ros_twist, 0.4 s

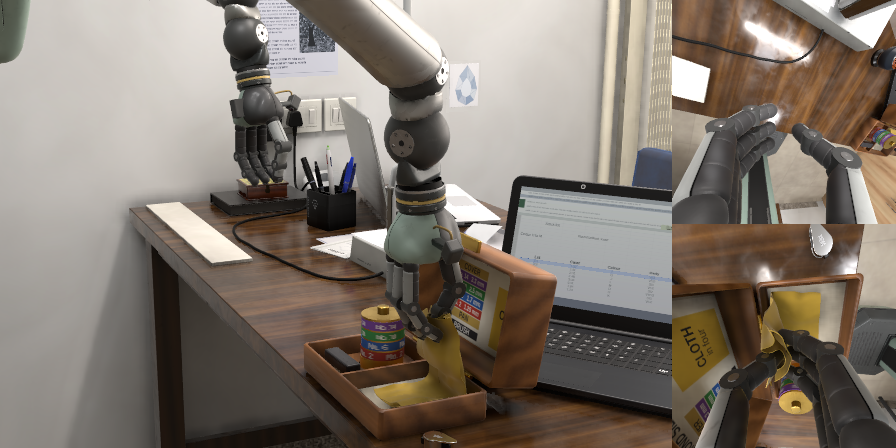R 569 -326 107, 9 2 -100, -99 -10 -9, 0, tips 0 -8 146, 23 1 146, 0 9 149, -23 0 146. L 509 244 191, 11 -24 -97, 41 -87 26, 18, tips 0 18 145, 23 -17 147, 0 -17 147, -23 -17 147. Base. Camera 113 -1430 529, 28 93 -24, 96 -29 0

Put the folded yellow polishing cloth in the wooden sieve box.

right_twist: {linear: {x: -0.010, y: -0.002, z: -0.001}, angular: {x: -0.01, y: 0.11, z: 0.00}}
right_gripper: {position: 0.000}
right_thumb: {thumb_x: 0.000, thumb_y: 0.000, thumb_z: 0.000}
right_index: {index_x: 0.000, index_y: 0.000, index_z: 0.000}
right_middle: {middle_x: 0.000, middle_y: 0.000, middle_z: 0.000}
right_ring: {ring_x: 0.000, ring_y: 0.000, ring_z: 0.000}
left_twist: {linear: {x: 0.000, y: 0.000, z: 0.000}, angular: {x: 0.00, y: 0.00, z: 0.00}}
left_gripper: {position: 0.018}
left_thumb: {thumb_x: 0.000, thumb_y: 0.000, thumb_z: 0.000}
left_index: {index_x: 0.000, index_y: 0.000, index_z: 0.000}
left_middle: {middle_x: 0.000, middle_y: 0.000, middle_z: 0.000}
left_ring: {ring_x: 0.000, ring_y: 0.000, ring_z: 0.000}
cmd_vel: {linear: {x: 0.000, y: 0.000}, angular: {z: 0.000}}
